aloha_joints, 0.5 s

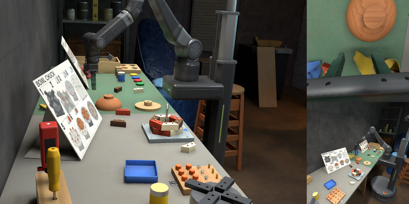R joints -24 52 75 1 56 23, 593 175 99, -4 0 -100, 0 100 0, 56. Torso joints 475. Base. Camera 659 1884 527, -21 -94 -28, -98 20 5
[-0.425, 0.905, 1.306, 0.025, 0.969, 0.406, 0.51, 0.475, 0.000, 0.000, 0.000]

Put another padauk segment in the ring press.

[-0.227, 0.985, 1.154, 0.002, 1.008, 0.221, 0.51, 0.475, 0.000, 0.000, 0.000]
